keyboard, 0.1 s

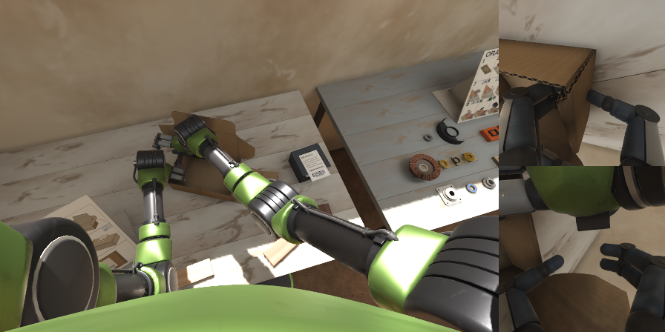R -306 775 452, -80 57 21, -58 -81 -2, 47, tips 0 -33 129, 12 32 131, -12 32 131. L -277 876 387, 35 92 15, -91 30 29, 12, tips 0 13 125, 12 -16 130, -12 -14 130. Base. Camera 902, 0 90 44, 100 0 0

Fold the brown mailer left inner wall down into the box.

L> x12
